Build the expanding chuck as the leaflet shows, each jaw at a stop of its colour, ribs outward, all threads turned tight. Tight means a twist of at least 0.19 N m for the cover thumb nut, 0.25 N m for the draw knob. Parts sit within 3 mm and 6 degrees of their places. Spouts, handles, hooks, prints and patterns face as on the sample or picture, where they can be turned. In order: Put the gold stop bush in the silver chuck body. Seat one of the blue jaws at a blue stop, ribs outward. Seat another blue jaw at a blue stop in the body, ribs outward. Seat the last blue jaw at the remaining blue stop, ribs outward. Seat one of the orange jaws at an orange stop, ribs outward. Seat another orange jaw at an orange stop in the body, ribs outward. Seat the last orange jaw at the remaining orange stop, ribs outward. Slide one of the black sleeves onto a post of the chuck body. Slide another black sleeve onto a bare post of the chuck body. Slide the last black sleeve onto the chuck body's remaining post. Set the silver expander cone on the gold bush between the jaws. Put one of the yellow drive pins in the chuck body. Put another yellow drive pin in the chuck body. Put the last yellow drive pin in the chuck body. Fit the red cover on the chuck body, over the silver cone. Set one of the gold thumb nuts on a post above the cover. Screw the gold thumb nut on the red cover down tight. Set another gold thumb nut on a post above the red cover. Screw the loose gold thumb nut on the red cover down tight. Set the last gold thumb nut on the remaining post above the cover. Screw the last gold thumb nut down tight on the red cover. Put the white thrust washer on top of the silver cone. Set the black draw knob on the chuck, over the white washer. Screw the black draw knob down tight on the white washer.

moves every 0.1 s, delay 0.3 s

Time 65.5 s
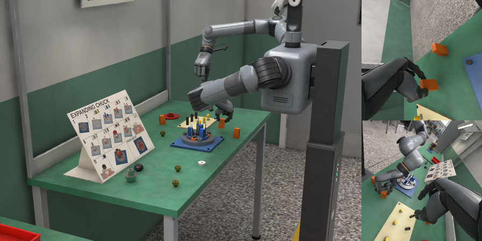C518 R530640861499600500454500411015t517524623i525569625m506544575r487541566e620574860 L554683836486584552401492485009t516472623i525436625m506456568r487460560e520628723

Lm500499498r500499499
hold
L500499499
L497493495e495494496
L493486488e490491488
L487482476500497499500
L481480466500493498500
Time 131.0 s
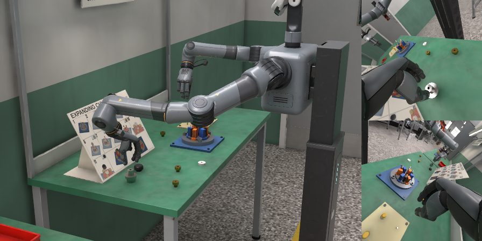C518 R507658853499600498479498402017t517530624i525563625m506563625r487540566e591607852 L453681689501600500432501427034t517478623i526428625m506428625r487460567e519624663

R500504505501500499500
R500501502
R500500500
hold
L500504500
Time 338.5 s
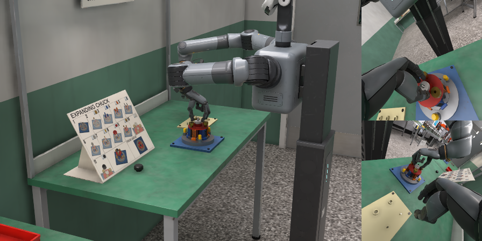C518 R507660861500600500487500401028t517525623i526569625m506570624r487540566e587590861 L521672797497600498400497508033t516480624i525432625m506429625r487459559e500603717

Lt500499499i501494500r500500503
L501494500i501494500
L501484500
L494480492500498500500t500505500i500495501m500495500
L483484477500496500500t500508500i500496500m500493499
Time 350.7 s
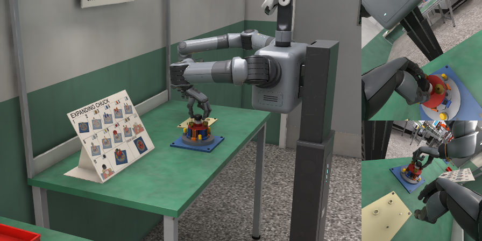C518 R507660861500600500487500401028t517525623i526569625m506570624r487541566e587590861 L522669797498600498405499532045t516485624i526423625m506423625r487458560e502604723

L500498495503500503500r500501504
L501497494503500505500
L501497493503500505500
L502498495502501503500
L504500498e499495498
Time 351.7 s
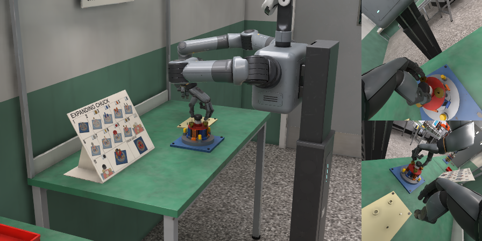C518 R507660860500600500487500401028t517525623i526569625m506570624r487540566e587590861 L524669797491600502406491531050t518488624i526422625m506422625r487460567e501601721

L525500486t501489500
L514500477t504488500
L497500473t507489500e493495477
L483501479t507496500
R498501499 L476501491
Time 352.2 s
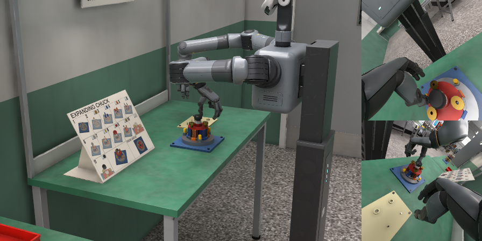C518 R507660861500600500487500401028t517525623i526569625m506570624r487540566e587590861 L535668796491600503406491533044t512482623i526422625m506422625r487459567e500601720

L477501504t502503500
R501500502 L483500515t500506500
L492500521t497509500
L503500524t494510501
L515500521t491507500
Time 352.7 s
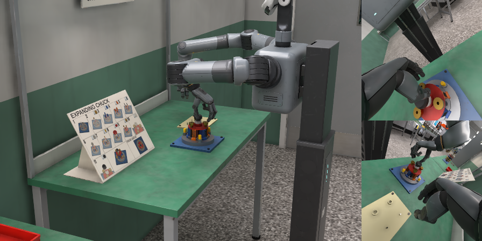C518 R507660860500600500488500401028t517525623i526569625m506570624r487540566e587590861 L525669792492600502405491532038t523476623i526422625m506422625r487459567e499601716

R502501502500501500500 L523500513t493500500e504498513
L526499500t494494500
L525499487t497490500
R500498497 L515499477t500487500
L498500473t505487500
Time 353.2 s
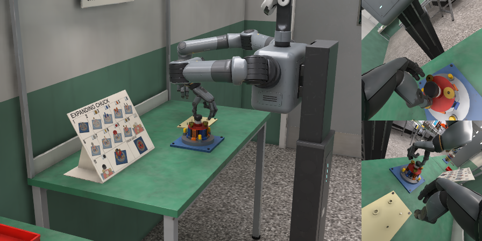C518 R507660861500600500487500401028t517525623i526569625m506570624r487541566e588590861 L531669800491600503406491532057t514495623i526422625m506422625r487459567e501601723

R498499498 L484501478t507492500
R497500499500499500500 L475502489
L476503502t506504501e500497501
L480503514t504510502e503500512
R501502502 L489503522t501515503e505503519
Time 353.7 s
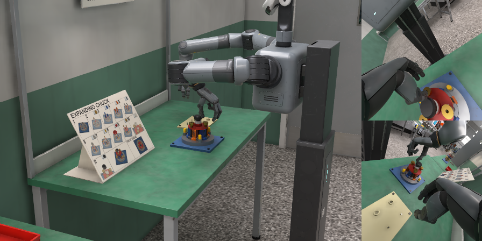C518 R507660860500600500487500401028t517525623i526569625m506570624r487540566e587590861 L530668790491600503406491532034t515472622i526422625m506422625r487459567e499601715

L501502526t496516502
R501501503 L513502523t491514501
R501499503500501500500 L523502514t490505500
R502499502 L527501500
L525500486t496493500
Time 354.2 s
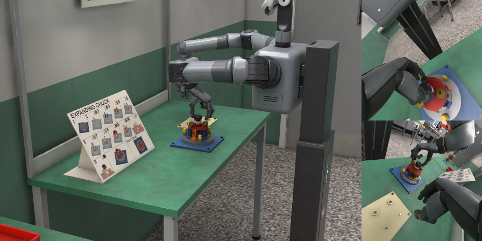C518 R506660860500600500488500401028t517525623i526569625m506570624r487541566e587590861 L525669798491600502405491531054t522492624i526422625m506422625r487459567e501601722

R500499497 L514500477t500489500
L498501473t505487501e493495477
R498499497 L484502478t508489501
L474503487t513496501
R497501498500499500500 L473503501
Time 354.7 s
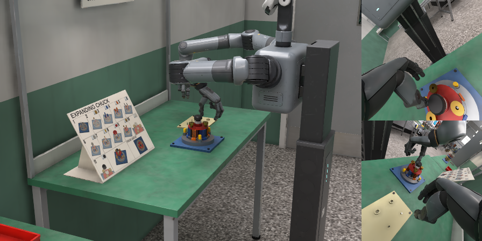C518 R508660861500600500486500401028t517525623i526569625m506570624r487541566e588590861 L535668794491600504406490533047t506485622i526422625m506422625r487459567e500601718

L478503514t506509502
R500502503 L490503522t501513502
L503501525t497513501
R502500503 L515501521t493509500
R503499502500501500500 L523500512t492502500e504499513
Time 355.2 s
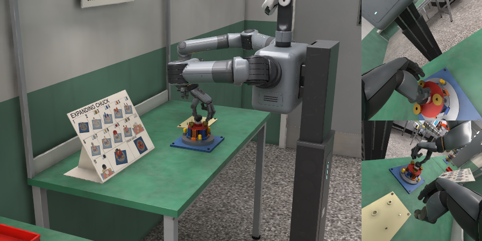C518 R506660860500600500488500401028t517525623i526569625m506570624r487541566e587590861 L524669794491600502405491531042t525480624i526422625m506422625r487459567e500601718

L526500499t495496500e500496501
R501499499500500500500 L525500487t496490500
L515500478t500486500
R499499497 L499501473t505484501
L484502477t509487501
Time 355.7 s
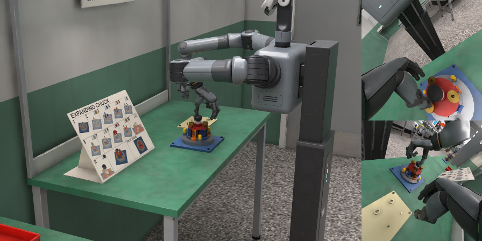C518 R507660861500600500487500401028t517525623i526569625m506570624r487540566e588590861 L533669798491600503406490532059t511497623i526422625m506422625r487459567e501601722

R497500497 L474503487t512495501
L474503501
L480503514t504508501
R501501503 L490502517t500509501
L497500512t496511501
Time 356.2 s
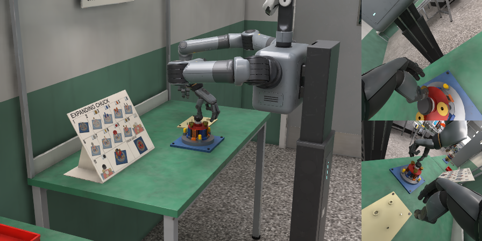C518 R507660860500600500487500401028t517525623i526569625m506570624r487540566e587590861 L527669790491600503406491532036t520474623i526422625m506422625r487459567e499601715

R502500502 Lt495510501
Lt495506500
Lt494503500
L501500501t494500499
R500500500 Lt495498499
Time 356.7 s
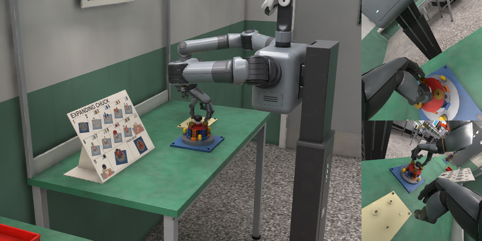C518 R507660861500600500487500401028t517525623i526569625m506570624r487540566e587590861 L524669795491600502405491531050t521488624i526422625m506422625r487459567e500602718

L501500500t496497499
Lt498496500
L501500500500497500500t498495500
L500500501500491499500t499494500e499498496
L500500502500483499500t499494500
L499501502500475498500t500494500
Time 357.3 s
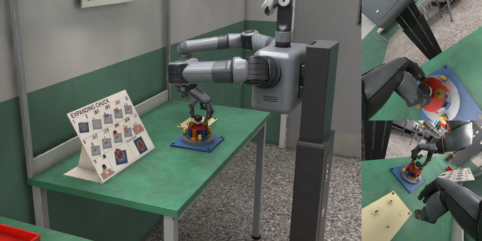C518 R507660861500600500487500401028t517525623i526569625m506570624r487541566e588590861 L524669795491600503405491531051t516489623i526422625m506422625r487459567e500602718

R500500499 L498501502500469497500t501494500
L497500502500465497500e495496474
L497500502501463498500
L497500503501463498500t501498500
L497500502502465497500t501502500
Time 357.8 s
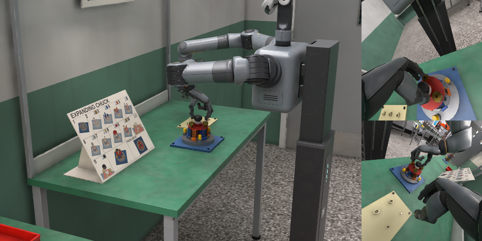C518 R507660861500600500487500401028t517525623i526569625m506570624r487540566e587590861 L523670796494600499401494489046t515484624i526422625m506422625r487459567e498601709

L497500502502468498500t501503500
L497500502501474499500e500491484
L498500501501482499500
L500500501501490499500
hold
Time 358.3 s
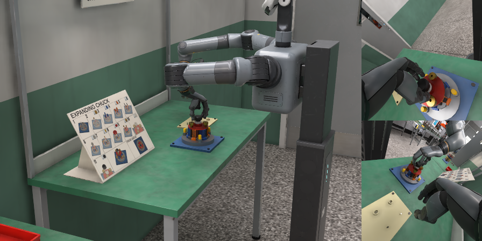C518 R507660860500600500487500401028t517525623i526569625m506570624r487540566e587590861 L522670797498600499427498431045t516483623i526422625m506422625r487459567e497598696

L500500500500499500500
hold
hold
hold
Lt500495500i499505500m500505500
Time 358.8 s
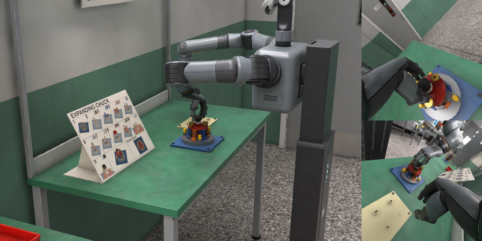C518 R507660861500600500487500401028t517525623i526569625m506570624r487541566e587590861 L521670798500600500437500422046t517484623i526422625m506422625r487459567e497597694

hold
Lt500495500i499506500m500506500
Lt500496500i499506500m500506500
Lt500496500i499506500m500506500
Lt500496500i500501500m500506500
Lt501496499i500504499m500503499
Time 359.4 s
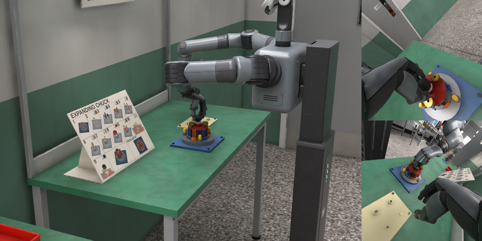C518 R507660861500600500487500401028t517525623i526569625m506570624r487540566e587590861 L521670798499600500437500422034t517479624i526428625m506428625r487459567e497597694

Lt502484496i499510497m500507497r500500498
Lt502480495i499512497m500509496r500500497
hold
L500500500500505500500t502480495i499512497m500510497r500500497
L499500500500515501500r500500497
L500500500500522500500r500500497
L500500500500524500500t502479494i499513497m500510496r500500497e500507517
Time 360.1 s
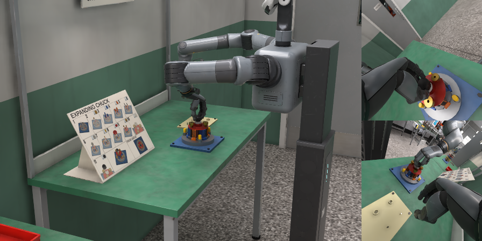C518 R507660861500600500487500401028t517525623i526569625m506570624r487541566e587590861 L522670798499600500435500424030t517477623i526430625m506431625r487459563e497597695

L500500500500524500500t502476493i499514496m500511495
L500500500500524500500r500499497
L500499500500519500500t502475493i499515496m500512496
L500499500500509500500t502474492i499516496r500499498
Lr500499499
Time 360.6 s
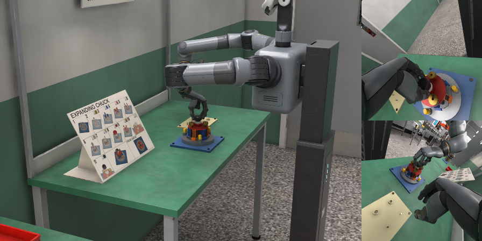C518 R507660861500600500487500401028t517525623i526569625m506570624r487541566e587590861 L522670798499600500409500458030t517477623i526430625m506432624r487459559e498602704

Lt502472491m500513495r500499499
hold
hold
L501500500500513500500e501499511
L501500500500526500500
L501500500500531500500t502475493i499515496m500512495
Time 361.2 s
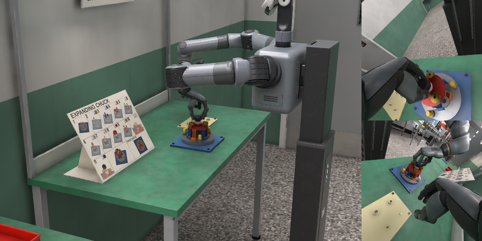C518 R507660861500600500487500401028t517525623i526569625m506570624r487541566e587590861 L521670798500600500406500466029t517476623i526430625m506432625r486457557e498603706

L501500500500531500500t502478494i499513497m500511496
L501500500500531500500t502476493i499514496e508500528
L501500500500528500500t503473492i499516496m500513495
L501500500500518500500t503472491
Lt502472491
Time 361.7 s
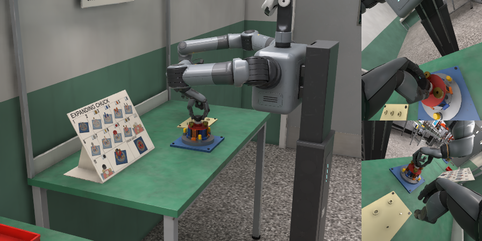C518 R507660861500600500487500401028t517525623i526569625m506570624r487541566e587590861 L522670798500600500401500513030t517477623i526430625m506432625r486457557e501604719

L501500499
hold
hold
hold
L501500499500509501500
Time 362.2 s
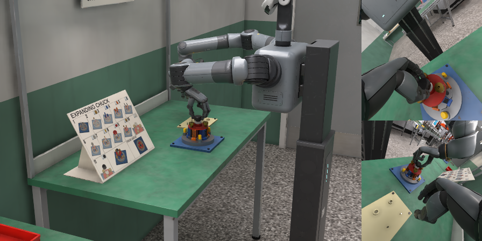C518 R507660861500600500487500401028t517525623i526569625m506570624r487541566e587590861 L522670798500600500406500534029t518477623i526431625m506432624r486457557e502604723

L501500499500519501500
L501500499500522500500
L501500499500521500500e506498516
L501500499500514500500
Lt499472491
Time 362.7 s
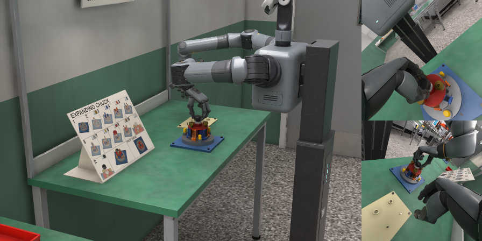C518 R507660861500600500487500401028t517525623i526569625m506570624r487540566e587590861 L522670798500600500415500553029t518477623i526431625m506432624r486457557e504604728

hold
hold
hold
Lt499478494i499512497m500509497
Lt499493499i500504499m500503499
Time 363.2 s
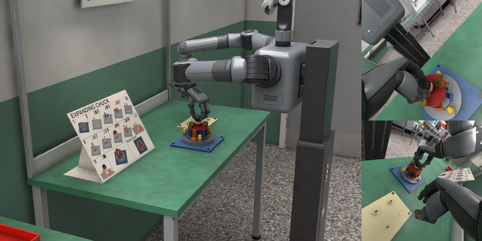C518 R507660861500600500487500401028t517525623i526569625m506570624r487540566e587590861 L522670798500600500422500563030t518477624i526430625m506433625r486457557e505604730

Lt500501500i500499500m500499500
Lt500501500i500499500m500499500
Lt500501500i500498500m500498500
Lt500501500i500497500m500497500
Lt499504500i501495500m500494500r500501502
Lt499507500i501493500m500492500r500501505
Lt499505500i500495500r500501505
Lt499501500r500501506
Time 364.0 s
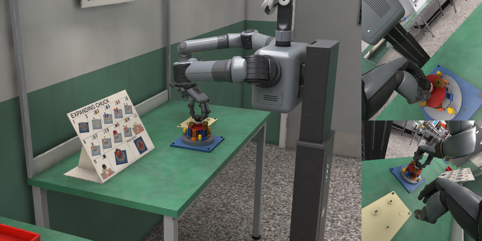C518 R507660861500600500487500401028t517525623i526569625m506570624r487540566e587590861 L522670798500600500422500563036t519481624i526427625m506429625r486457557e505604730

Lr500501505
Lr500501504
L500500500500499500500
L500500500500495500500r500500501
L500500499500489500500
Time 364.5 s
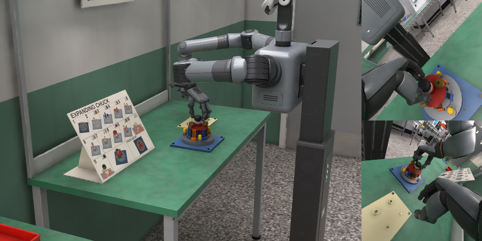C518 R507660861500600500487500401028t517525623i526569625m506570624r487540566e587590861 L522670798500600500422500563047t517485624i526422625m506422625r487460565e505604730

L500499499500482500500
L499499500500476500500e493499484
L499500500500471500500
L500500499500468500500
L499499499500466499500e491498470
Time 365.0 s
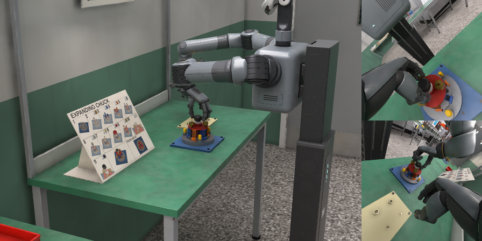C518 R507660861500600500487500401028t517525623i526569625m506570624r487540566e587590861 L522670798500600500411500546047t517485624i526422625m506422625r487460566e502604725

L499499499500466499500
L500500500500466500500i500501500
L500500500500467500500
L499500499500467500500e496490470
L499500499500467500500
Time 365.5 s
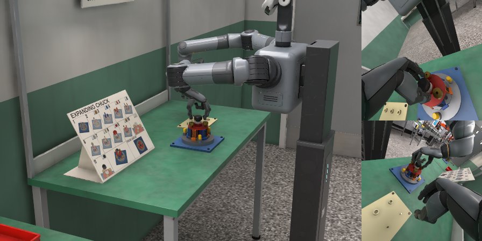C518 R507660860500600500487500401028t517525623i526569625m506570624r487540566e587590861 L521670798500600500401500486047t517485624i526422625m506422625r487460566e498603709

L500499500501470500500
L501499500501475499500
L501500499500482499500
L500500500500488500500
L499500500500494500500
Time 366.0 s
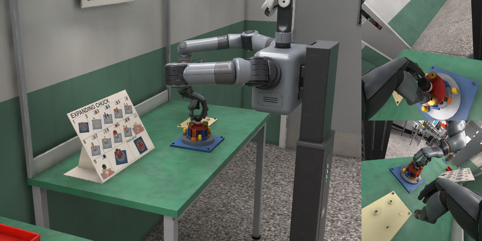C518 R507660860500600500487500401028t517525623i526569625m506570624r487541566e588591861 L521670798499600500426500433046t517485624i526422625m506422625r487460566e497598696

L500500500500498500500
L500500500
hold
hold
Lt500495500i499506500m500505500
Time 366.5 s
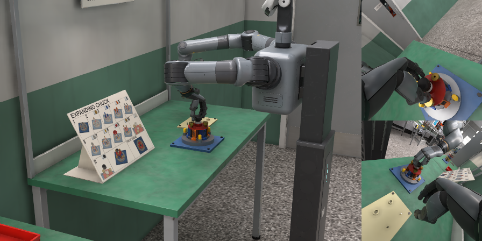C518 R507660861500600500487500401028t517525623i526569625m506570624r487540566e588591861 L521670797500600500437500422046t517485624i526422625m506422625r487460566e497596694

hold
Lt500495500i499506500m500505500
Lt500495500i499507500m500505500
Lt500495500i500502500m500505500
Lt500495500i500501499m500505500
Lt500495499i499507499m500502499
